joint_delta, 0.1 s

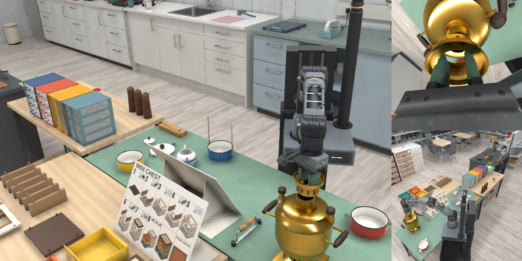R joints 2 45 56 0 79 46, 644 -23 1083, 0 0 -100, -74 -67 0, 29. Torso joints 539. Base. Camera 1752 -111 1816, -87 -21 -45, -21 98 -6

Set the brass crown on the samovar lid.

R502501503500495498501 B500500500
